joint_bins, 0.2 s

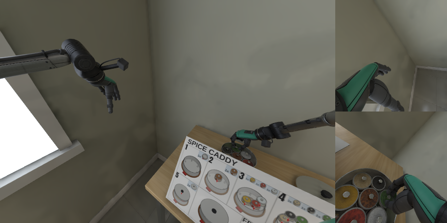R joints -61 129 -3 72 36 36 67, 484 -485 942, 5 1 -100, 83 56 5, 15, tips 15 30 125, 24 58 125, 6 61 126, -10 42 60, -21 41 54. L joints 114 45 -98 97 77 -73 55, 554 150 1237, 0 0 -100, -100 0 0, 96, tips 15 12 123, 21 -106 124, 4 -106 125, -13 -107 122, -28 -104 102. Torso joints 380. Base. Camera 98 -14 1461, 84 -13 -53, -15 -99 0

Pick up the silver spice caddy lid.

155 127 104 141 130 129 129 38 128 129 128 128 130 128 128 128 128 128 128 129 128 128 130 129 128 128 128 128 127 128 255 128 128 128 128 128 128 128 128 128 128 128 128 128 128 128 127 128 128 128
